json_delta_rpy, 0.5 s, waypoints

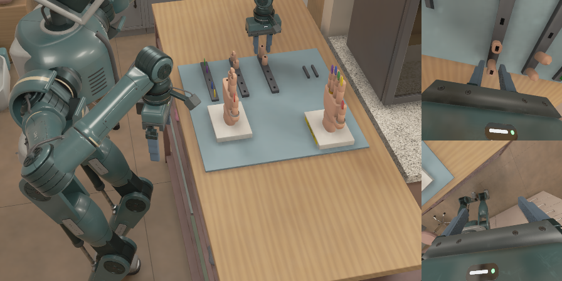R 352 -298 1219, 0 0 -100, 0 -100 0, 110. L 530 455 934, 1 0 -100, -94 -34 -1, 32. Base. Camera 619 -1283 2215, -11 70 -70, 99 15 0

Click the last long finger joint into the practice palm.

{"right": {"position": {"x": 0.6, "y": 0.4, "z": 0.3}, "rotation": {"roll": 0.2, "pitch": 0.2, "yaw": 0.0}}, "left": {"position": {"x": 0.1, "y": -0.1, "z": 0.1}, "rotation": {"roll": 0.1, "pitch": -0.2, "yaw": 0.2}, "grip": 0.00}, "base": {"forward": 0.4, "left": -0.1, "turn_left": 0.0}}
